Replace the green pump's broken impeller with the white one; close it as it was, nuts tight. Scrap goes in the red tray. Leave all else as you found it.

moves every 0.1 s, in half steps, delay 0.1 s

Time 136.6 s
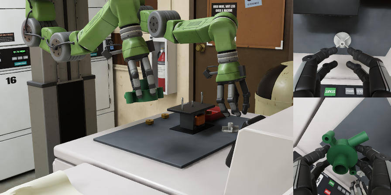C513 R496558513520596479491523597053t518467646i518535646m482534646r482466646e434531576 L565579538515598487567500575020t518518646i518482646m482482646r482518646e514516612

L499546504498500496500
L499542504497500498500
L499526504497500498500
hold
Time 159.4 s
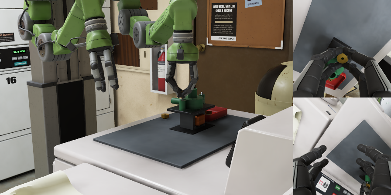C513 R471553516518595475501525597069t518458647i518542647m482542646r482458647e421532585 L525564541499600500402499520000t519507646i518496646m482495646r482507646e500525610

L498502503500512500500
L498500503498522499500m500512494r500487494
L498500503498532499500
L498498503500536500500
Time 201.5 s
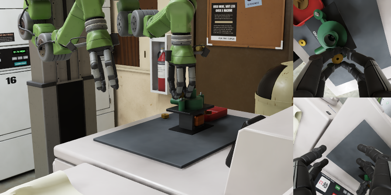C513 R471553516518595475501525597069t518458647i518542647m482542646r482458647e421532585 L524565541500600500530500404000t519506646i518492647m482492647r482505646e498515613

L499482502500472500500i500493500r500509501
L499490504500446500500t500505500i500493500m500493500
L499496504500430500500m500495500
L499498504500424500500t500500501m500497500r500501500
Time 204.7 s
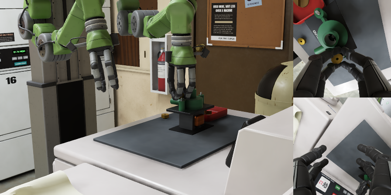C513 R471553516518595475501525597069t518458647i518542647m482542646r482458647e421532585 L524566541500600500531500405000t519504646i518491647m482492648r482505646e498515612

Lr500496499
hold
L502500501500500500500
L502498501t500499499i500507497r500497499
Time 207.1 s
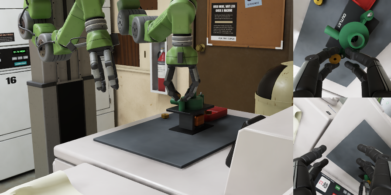C513 R471553516518595475501525597069t518458647i518542647m482542646r482458647e421532585 L524566540500600500598500478008t519512647i518488646m482487647r482513646e499520611

L499498502498504499500t500495500i500505500m500505500r500496500
L500498503500508500500t500495500m500506500r500496500
L502498501500510500500i500506500m500506500r500496500
L503498502500514500500i500506499r500496500
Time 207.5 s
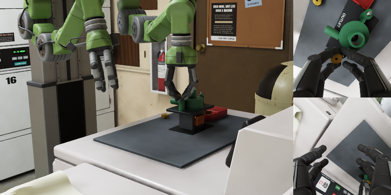C513 R471552516518595475501525597069t518458647i518542647m482542646r482458647e421532585 L524566540500600500597500475000t519505647i518490647m482491648r482508646e499520611

L503500502500520500500t500498499i500506498m500506498r500498499
L503500502500534500500t500494498i500512495m500511495r500492497
L503500502498556499500t500490495i500517491m500517491r500487493
L503500502498568499500i500517492m500516492r500488494
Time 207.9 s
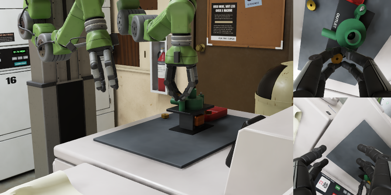C513 R471552516518595475501525597069t518458647i518542647m482542646r482458647e421532585 L524566540500600500590500456000t519503646i518491648m482493647r482505646e499519611

L503500502500566500500t500498499i500508497m500507497r500497499
L505500504500562500500
L506500502500566500500i500507497r500498499
L504500501498564499500i500507497m500507497
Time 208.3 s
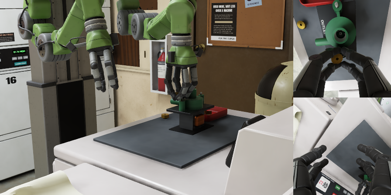C513 R471553516518595475501525597069t518458647i518542647m482542646r482458647e421532585 L524566540500600500556501417000t519503646i518491648m482492647r482505646e499517612

L503498502498554499500
L503498502498536499500
L502500501500518500500
hold
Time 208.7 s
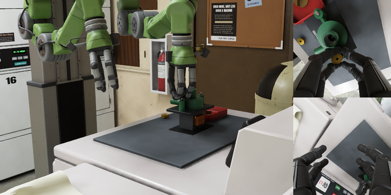C513 R471552516518595475501525597069t518458647i518542647m482542646r482458647e421532585 L524566540500600500532500405000t519503646i518491648m482492647r482505646e499516612

Lt500498499
hold
L502498501t500499499i500506497m500506498r500498499
L502496501t500504499i500502498m500501498r500503500
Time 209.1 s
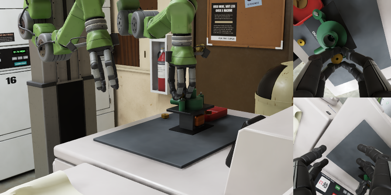C513 R471552516518595475501525597069t518458647i518542647m482542646r482458647e421532585 L524566540500600500530500405000t519504646i518491647m482492647r482505646e499516612

L502490501t500509500i500496499m500495499r500508501
L502482501t500511501i500494500m500493500r500509501
L499480502500488500500t500508501i500494500m500493500
Re501502498 L498486503500462500500i500496500m500494500e501490498
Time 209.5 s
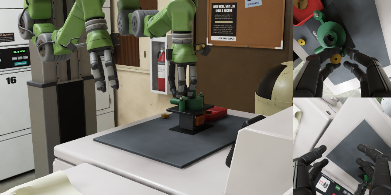C513 R471553516518595475501525597069t518458647i518542647m482542646r482458647e421532585 L524564540500600500531500405011t519513647i518487647m482488646r482513646e499515612

L498490503500438500500t500501500m500496500r500501500
L499494504500424500500t500499500
L500500503500420500500
L500506503500420500500i500501500m500499501
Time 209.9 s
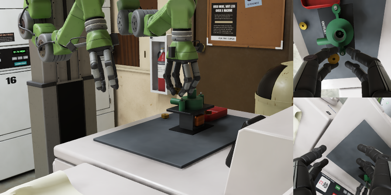C513 R471552516518595475501525597069t518458647i518542647m482542646r482458647e421532585 L524562540500600500570500428015t519515647i518483647m482484646r482515647e499515612

L500510503500424500500
L499516504500430500500i500502499m500500501
L499514504500446500500m500501500
L499508504500474500500i500503499
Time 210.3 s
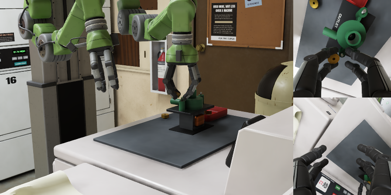C513 R471553516518595475501525597069t518458647i518542647m482542646r482458647e421532585 L524565540500600500596500473014t519514647i518484647m482484647r482515647e499519611

L500500503498492499500m500501500
Li500502500m500501500
Lm500501500
Lt500499500m500502499
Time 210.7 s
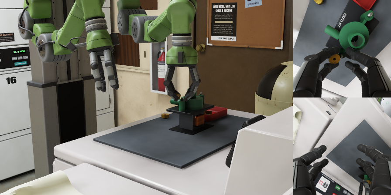C513 R471553516518595475501525597069t518458647i518542647m482542646r482458647e421532585 L524566540500600500598500480012t519514647i518486646m482485647r482515647e499520611

L499498504500502500500t500495500i500504500m500506499r500495500
Lt500495500m500506500
L499498502500504500500t500495500i500504500r500495500
L499498502500504500500t500495500i500504500m500505500r500495500
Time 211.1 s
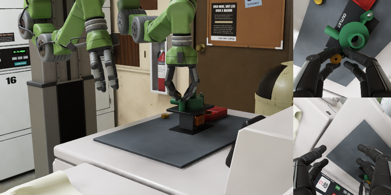C513 R471553516518595475501525597069t518458647i518542647m482542646r482458647e421532585 L524566540500600500598500479005t519510647i518489646m482489647r482511647e499520612

L500498503500506500500t500495500i500505500m500506500r500495500
L500500503500510500500i500505500r500495500
L503500502500516500500i500506500m500505499
L503500502500522500500t500496498i500507497m500508496r500494497
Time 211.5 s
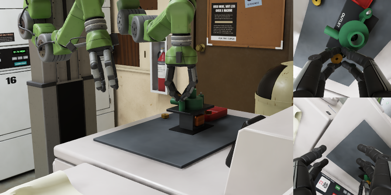C513 R471552516518595475501525597069t518458647i518542647m482542646r482458647e421532585 L524566540500600500596500473000t519505647i518490648m482492648r482506647e499520611

L503500502500538500500t500492497i500513494m500514494r500489495
L503500502500560500500t500489495i500518491m500519491r500484492
L503500502500568500500t500496498i500508496m500509496r500494497
L503500502500566500500t500498499i500507497m500507497r500496498
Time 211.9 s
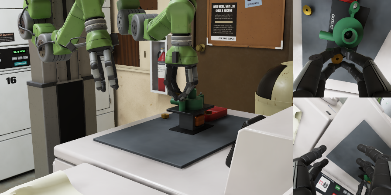C513 R471553516518595475501525597069t518458647i518542647m482542646r482458647e421532585 L524566540500600500583500444000t519503646i518491647m482493647r482504646e499518611

L503500502498564499500i500506497r500497498
L503500502498566499500i500507497
L503500502500560500500
L503500502500550500500
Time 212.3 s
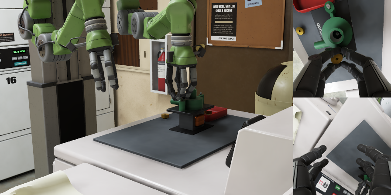C513 R471552516518595475501525597069t518458647i518542647m482542646r482458647e421532585 L524566540500600500549500413000t519503646i518491647m482492647r482505646e498517612

L503500502498534499500
hold
Li500507497
hold
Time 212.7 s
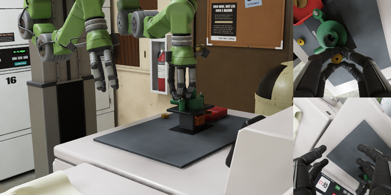C513 R471552516518595475501525597069t518458647i518542647m482542646r482458647e421532585 L524566540500600500531500405000t519503646i518491647m482492647r482505646e498516612

Lt500498498
L502498501t500500499i500505498m500506498r500498499
L502496501t500505500i500500499m500500499r500503500
L502490501t500510500i500495499m500494499r500509500
L502482501t500510501i500494500m500493500r500509501
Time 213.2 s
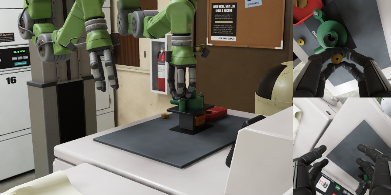C513 R471553516518595475501525597069t518458647i518542647m482542646r482458647e421532585 L524566540500600500531500405000t519507646i518490647m482491647r482507646e498515612

L500480503500484500500i500494500m500493500
L499484504500456500500m500495500
L498492503500434500500t500501500r500501500
L498496503500424500500t500499500
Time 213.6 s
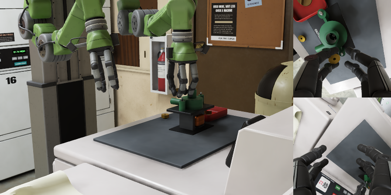C513 R471553516518595475501525597069t518458647i518542647m482542646r482458647e421532585 L524563540500600500550500413015t519515647i518484647m482484647r482514647e499515611

L500502503500420500500t500499500
L500506503500420500500i500501500
L500512503500426500500m500501500
L499516504500434500500
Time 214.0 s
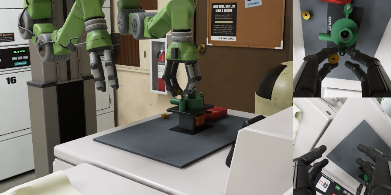C513 R471553516518595475501525597069t518458647i518542647m482542646r482458647e421532585 L524563540500600500585500448015t519514647i518484647m482484647r482514647e499517611

L499514504499452502500i500502500
hold
L500498503500494500500
Li500502499
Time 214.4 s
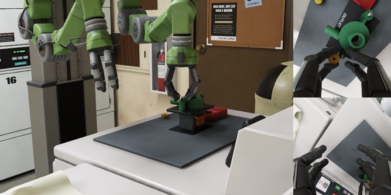C513 R471553516518595475501525597069t518458647i518542647m482542646r482458647e421532585 L524566540500600500598500480014t519514647i518485647m482485646r482514647e499521611

Lm500501500
hold
hold
Li500501500
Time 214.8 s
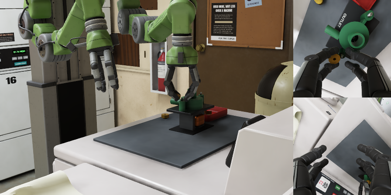C513 R471553516518595475501525597069t518458647i518542647m482542646r482458647e421532585 L524566540500600500598500480012t519514647i518486646m482486646r482514647e499520611

Lt500498500m500501500r500498500
Lt500494500i500504500m500505500r500495500
L499500502500502500500
L499500502500504500500t500494500i500504500m500505500r500495500
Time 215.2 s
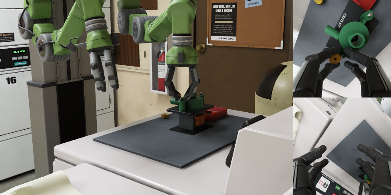C513 R471553516518595475501525597069t518458647i518542647m482542646r482458647e421532585 L524566540500600500598500480007t519511647i518488646m482488647r482512647e499520611

L500498503498506499500t500495500i500504500m500505500r500495500
L500498503498508499500t500496500i500505500m500505500r500495500
L500498503500510500500i500506500m500505500r500496500
L502500504500516500500i500507500r500497500
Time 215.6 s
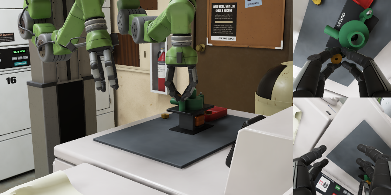C513 R471552516518595475501525597069t518458647i518542647m482542646r482458647e421532585 L524566540500600500597500475000t519505647i518490647m482492647r482507647e499520611

L503500502500524500500t500496498i500507497m500507497r500495498
L503500502500544500500t500494497i500510495m500510495r500491496
L503500502500562500500t500492496i500513493m500514493r500488494
L503500502500568500500t500494497i500512495m500512495r500490495
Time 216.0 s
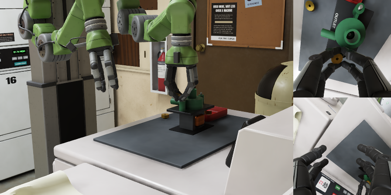C513 R471553516518595475501525597069t518458647i518542647m482542646r482458647e421532585 L524566540500600500585500447000t519503646i518491647m482493647r482505647e499519611

L505500504498564499500t500497499i500507497m500507497r500495498
L505500504498564499500
L505500504500566500500t500498499i500506497m500507497
L503500502500560500500
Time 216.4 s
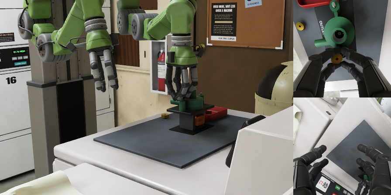C513 R471552516518595475501525597069t518458647i518542647m482542646r482458647e421532585 L524566540500600500558500418000t519503646i518491647m482492647r482505647e499518611

L503500502498548499500m500507497r500496498
L502500501498530499500
hold
hold
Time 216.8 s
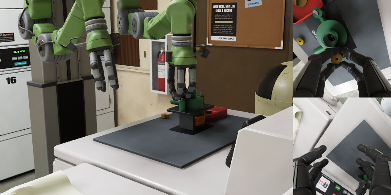C513 R471552516518595475501525597069t518458647i518542647m482542646r482458647e421532585 L524566540500600500532500405000t519503646i518490647m482492647r482505646e499517612

hold
L503498502t500498499m500506497r500497498
L503494502t500503499i500502498m500502498r500501499
L502486501t500509500i500497499m500496499r500508500
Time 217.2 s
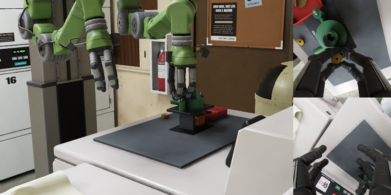C513 R471553516518595475501525597069t518458647i518542647m482542646r482458647e421532585 L524566540500600500532500405000t519504646i518491647m482492647r482505646e499516612

L502480501500496500500t500511501i500494500m500493500r500510501
L500482503500472500500t500508501m500492501
L499488504500446500500i500495500
L498494503500430500500m500496500
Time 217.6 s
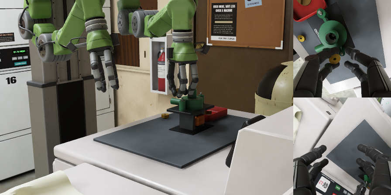C513 R471553516518595475501525597069t518458647i518542647m482542646r482458647e421532585 L524563539500600500544500410013t519514647i518485647m482486647r482514647e499515611

L498498503500422500500i500499500m500498500r500500499
Re501502498 L500502503500420500500e502506497
L500510503500420500500i500501500
L499516504500428500500i500502500m500501500
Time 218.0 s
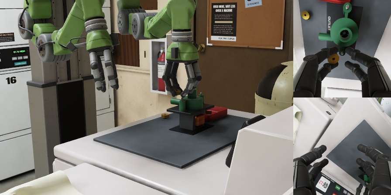C513 R471553516518595475501525597069t518458647i518542647m482542646r482458647e421532585 L524563539500600500585500447016t519515647i518483647m482484647r482514646e499517611

L499516504500440500500r500500501
L499510504500462500500i500502500
Li500502500
Li500502500
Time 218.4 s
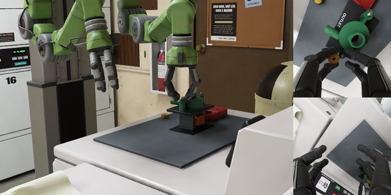C513 R471553516518595475501525597069t518458647i518542647m482542646r482458647e421532585 L524566540500600500598500480014t519515647i518484647m482485647r482515647e499520611

hold
L500498503t500497500i500504500m500503500r500496500
Lt500495500i500507500m500505500r500494500
L500498503500502500500t500495500
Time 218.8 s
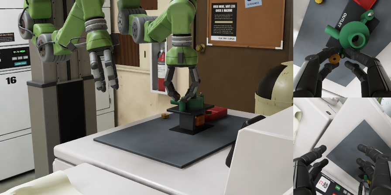C513 R471553516518595475501525597069t518458647i518542647m482542646r482458647e421532585 L524566540500600500598500480011t519513647i518486647m482487647r482513647e499520611

L500498503500504500500t500495500i500507499m500505500r500494499
L500498503500506500500t500495500i500507499m500505500r500494499
L502498504500508500500t500495500m500505500r500495500
L503498502500512500500t500499499i500505498m500502499r500499499
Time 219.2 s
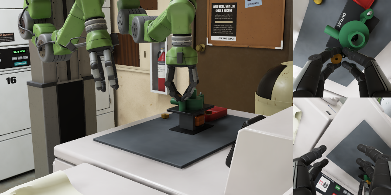C513 R471552516518595475501525597069t518458647i518542647m482542646r482458647e421532585 L524566540500600500597500477000t519507647i518491648m482491647r482506646e499520611

L503498502500518500500t500495498i500511496m500509497r500493497
L503500502500526500500t500491496i500517492m500515493r500487494
L503500502500546500500t500488495i500521490m500519491r500483492
L503500502498566499500t500496498i500511495m500509496r500493497
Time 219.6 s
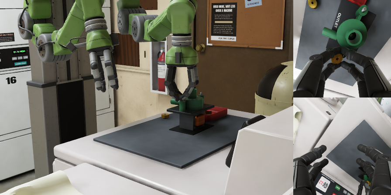C513 R471553516518595475501525597069t518458647i518542647m482542646r482458647e421532585 L524566539500600501593500462000t519504646i518492647m482492647r482504646e499519611

L505500504497568500500t500499500i500508497m500507498r500496499
L505498504500564500500t500499499m500506497r500497499
L505500504500564500500i500508497
L503500502500566500500m500507497
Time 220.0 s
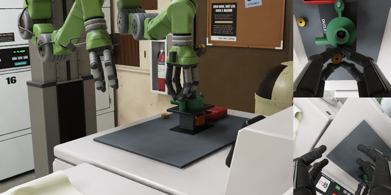C513 R471552516518595475501525597069t518458647i518542647m482542646r482458647e421532585 L524566540500600500565500424000t519505646i518492648m482491647r482504646e499518611

L500502503500558500500t500498499
L502500501498544499500r500497498
L502500501498526499500
hold
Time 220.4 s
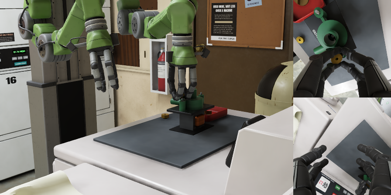C513 R471552516518595475501525597069t518458647i518542647m482542646r482458647e421532585 L524566540500600500534500406000t519505646i518492648m482491647r482504646e499516611

hold
L493482510500490500500
L482466522500476500500
L466472537500444500500i500507497
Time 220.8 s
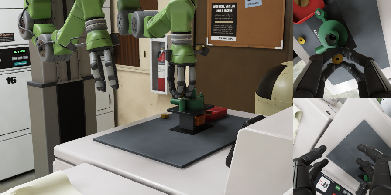C513 R471553516518595475501525597069t518458647i518542647m482542646r482458647e421532585 L524564540500600500536500407000t519505646i518493647m482492647r482505646e498516612

L451490551500414500500
L443508558500398500500t500498499m500505498
L446520557502392501500
L450534553502392501500i500506497
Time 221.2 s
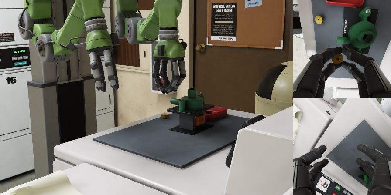C513 R471552516518595475501525597069t518458647i518542647m482542646r482458647e421532585 L514563550501600499583499444000t519505646i518493647m482493647r482505646e493522620

L456544547502392501500r500496498
L461554541500392503500
L468560534500394503500
L477566525502396501500m500504498
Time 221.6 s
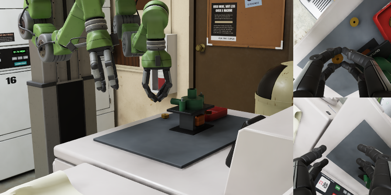C513 R471553516518595476501525597069t518458647i518542647m482542646r482458647e421532585 L505572559500600499598500518000t519506646i518493647m482493647r482505646e488534629

L484566518502402501500
L492558511500426500500t500498499r500497499
L495546506500454500500
L498526503500480500500
